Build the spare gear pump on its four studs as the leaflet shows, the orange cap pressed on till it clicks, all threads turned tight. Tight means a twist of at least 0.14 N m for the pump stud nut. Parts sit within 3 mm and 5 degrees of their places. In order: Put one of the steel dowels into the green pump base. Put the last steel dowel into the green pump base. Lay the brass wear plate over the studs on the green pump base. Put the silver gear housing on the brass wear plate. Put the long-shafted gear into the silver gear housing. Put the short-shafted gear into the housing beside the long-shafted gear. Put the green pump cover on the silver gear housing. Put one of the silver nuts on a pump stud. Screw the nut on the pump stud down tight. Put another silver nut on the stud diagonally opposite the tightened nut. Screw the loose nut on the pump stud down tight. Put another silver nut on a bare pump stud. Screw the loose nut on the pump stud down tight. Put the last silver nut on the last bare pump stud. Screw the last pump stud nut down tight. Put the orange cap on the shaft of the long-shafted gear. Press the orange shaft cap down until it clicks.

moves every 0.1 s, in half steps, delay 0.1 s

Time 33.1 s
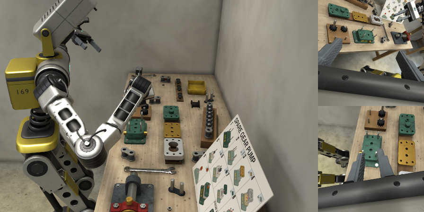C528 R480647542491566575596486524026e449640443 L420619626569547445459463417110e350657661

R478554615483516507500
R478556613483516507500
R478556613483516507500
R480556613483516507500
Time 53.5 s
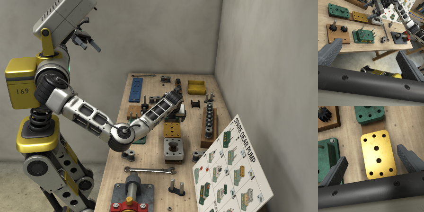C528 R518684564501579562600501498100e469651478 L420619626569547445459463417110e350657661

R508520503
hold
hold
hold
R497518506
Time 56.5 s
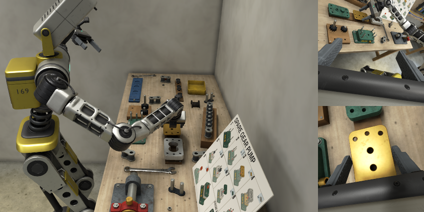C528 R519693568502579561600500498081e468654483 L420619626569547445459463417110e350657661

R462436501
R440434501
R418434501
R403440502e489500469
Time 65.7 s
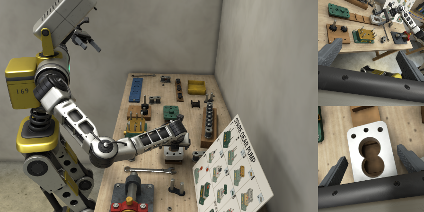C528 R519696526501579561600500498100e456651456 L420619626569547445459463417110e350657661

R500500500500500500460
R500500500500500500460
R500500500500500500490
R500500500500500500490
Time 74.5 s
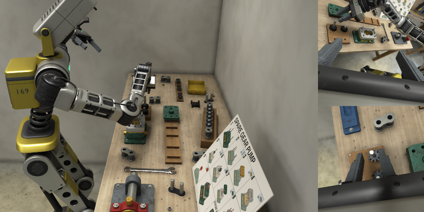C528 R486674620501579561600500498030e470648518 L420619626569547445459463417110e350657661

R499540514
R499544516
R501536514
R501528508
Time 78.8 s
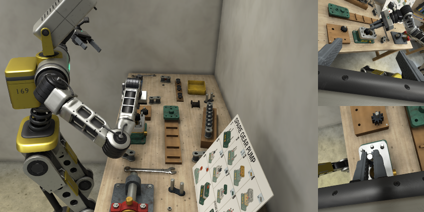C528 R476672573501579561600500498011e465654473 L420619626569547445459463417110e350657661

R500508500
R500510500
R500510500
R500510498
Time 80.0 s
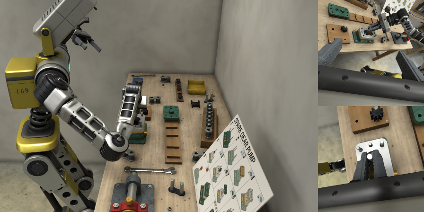C528 R476678573502579562600500497011e463656472 L420619626569547445459463417110e350657661

R498502500500500502510
R498500500
R500498500
hold
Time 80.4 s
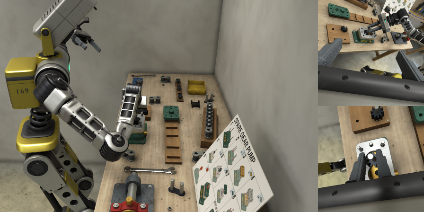C528 R476678573501579561600500497021e463656472 L420619626569547445459463417110e350657661

hold
hold
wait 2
R500490496
R499478492
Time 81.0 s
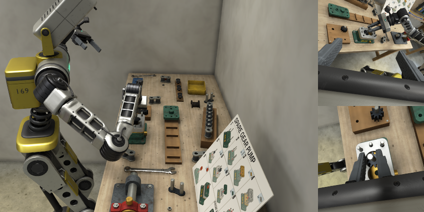C528 R476678573501579561600501497021e463656472 L420619626569547445459463417110e350657661

R499466488
R501458486
R501454490
R502456498498500500507
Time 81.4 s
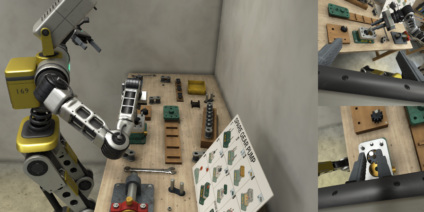C528 R476670570501579561600500497021e464653470 L420619626569547445459463417110e350657661

R510470523
R516488550496500500500
R521510576494500499500
R524526594492500499500
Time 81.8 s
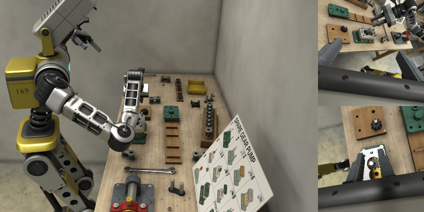C528 R479665577501580560600500497028e469650477 L420619626569547445459463417110e350657661

R523542600492500499500
R524550594492500499500
R520550574494500499500
R513544555
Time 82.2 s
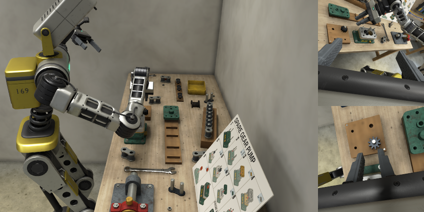C528 R484674598501584554600500498028e472650498 L420619627569547445459463417110e350657661

R507538535498500498500
R504530518
R501518508
hold
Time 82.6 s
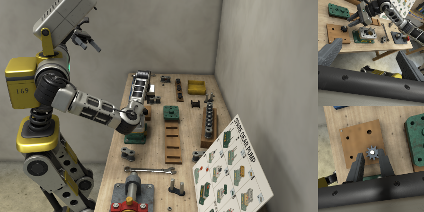C528 R485681605501585553600500498028e471651507 L420619627569547445459463417110e350657661

hold
hold
R500518504500500502500
R499536510
R499540512e487522511
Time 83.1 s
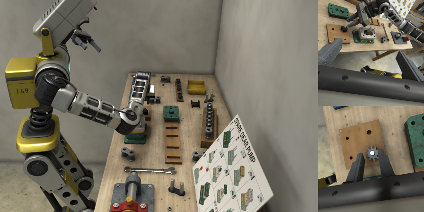C528 R485683605501585553600500498028e470652507 L420619626569547445459463417110e350657661

R501534510
R501526508
R499518506
R500510502
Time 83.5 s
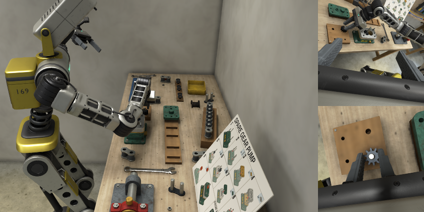C528 R485690608501585553600500498028e468656509 L420619626569547445459463417110e350657661

R500504500500500500472
R500500500
hold
hold
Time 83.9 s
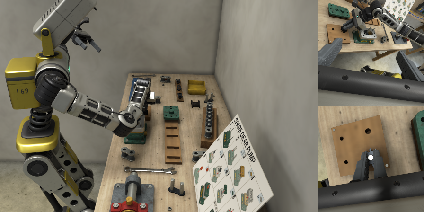C528 R485692608501585553600500498011e468656509 L420619626569547445459463417110e350657661

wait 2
R500486500
R500472500
R500456500
R500446498
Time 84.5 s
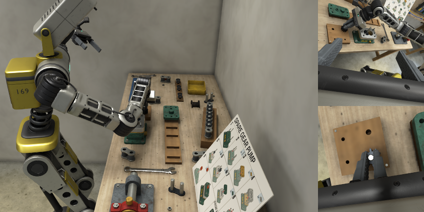C528 R485689608501585553600500498011e469655509 L420619626569547445459463417110e350657661

R504440498500502500500
R507434493500504500500
R512424475500506500500
R518414451500510500500
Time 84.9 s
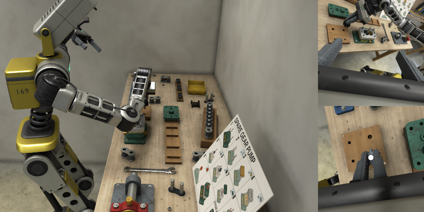C528 R486676607502585553600500496011e472649510 L420619627569547445459463417110e350657661

R517418425500516500500
R510430405500518500500
R502450388500518500500
R492470383500520502500e488508405
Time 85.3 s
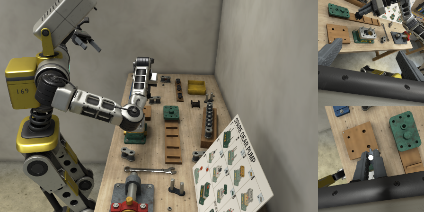C528 R489659592508585552599500486011e475643498 L420619627569547445459463417110e350657661

R479498392500518502500e478516410
R468522409498516500500
R459544436500512500500
R455554462500510502500
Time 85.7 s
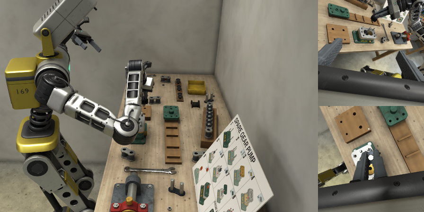C528 R485657569515585551596500473011e471646478 L420619626569547445459463417110e350657661

R461552483500508502500
R472542498500504500500
R484540501
R494540501
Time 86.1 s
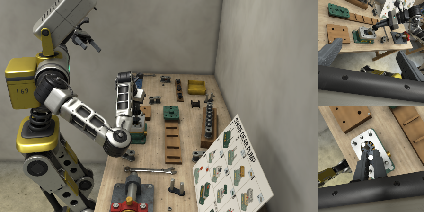C528 R477668564517585550594500467011e465652471 L420619626569547445459463417110e350657661

R500536500
R500530500
R500518498
hold
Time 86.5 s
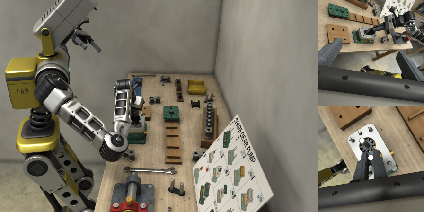C528 R476676564517585550594500467011e462655469 L420619626569547445459463417110e350657661

hold
hold
R500500502
R500504502
R500508502
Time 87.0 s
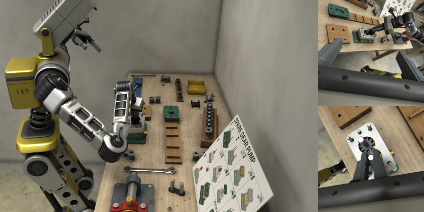C528 R477677564517585550594500467011e462655469 L420619626569547445459463417110e350657661

R500510500
R500510500
R502508498
R500508500502502498500
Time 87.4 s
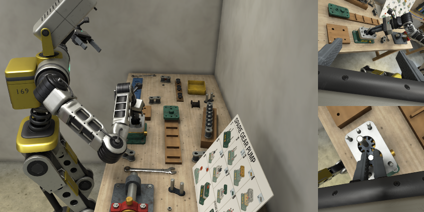C528 R477680564517585550594500467011e461656469 L420619626569547445459463417110e350657661

R500508500
R498508500500500500500
R500508500
R500510500
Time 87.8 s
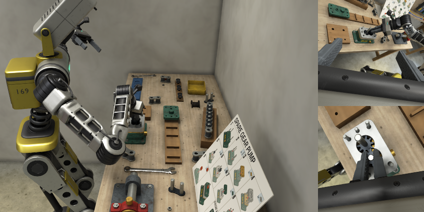C528 R477681564518584550594500467011e460657468 L420619626569547445459463417110e350657661

R500510500
R500508500
R500508500
R498508500
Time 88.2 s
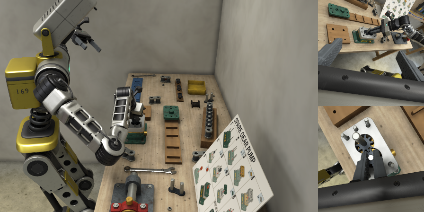C528 R477684564518585550594500467011e460658468 L420619626569547445459463417110e350657661

R498510500
R500508500
hold
hold
R500502500500500500510
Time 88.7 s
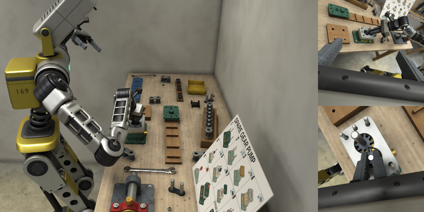C528 R477685564518584551594500467011e459658467 L420619626569547445459463417110e350657661

R500500500500500500509
hold
hold
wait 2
R498488498
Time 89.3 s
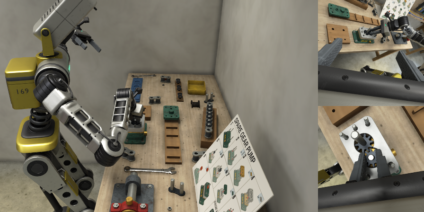C528 R477685564518584551594500467020e459658467 L420619626569547445459463417110e350657661

R497474494
R497460490
R499452490500498500500
R510448499502496500500
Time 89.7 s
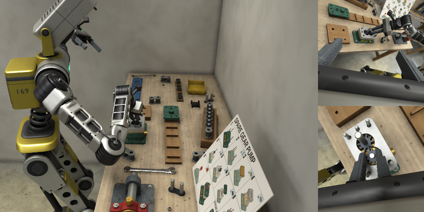C528 R476680563518584551594500467020e460656467 L420619626569547445459463417110e350657661

R527452514502494500500
R555464539504490500500
R577478561508488501500
R588494576510484499500
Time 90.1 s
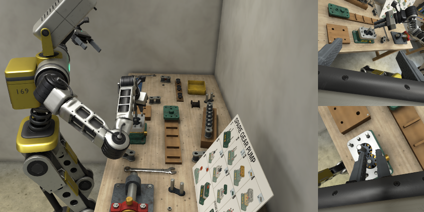C528 R482670566515583553596501471020e465652471 L420619626569547445459463417110e350657661

R591506582510482497540
R591518584512482497540
R589528584512482497540
R583538584512484497540
